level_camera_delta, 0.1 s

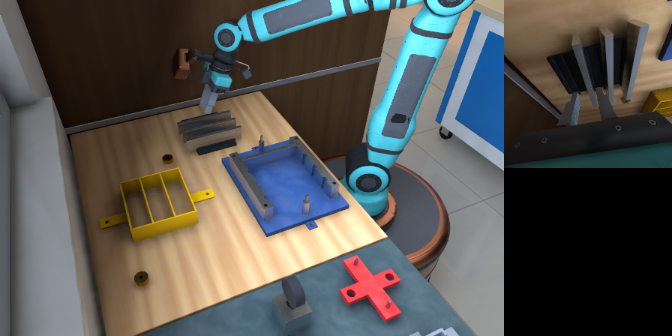R -140 681 1062, -36 92 -16, 40 0 -92, 31. Camera 765, 0 66 75, 100 0 0

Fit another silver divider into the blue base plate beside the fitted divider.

R499504499500500500500
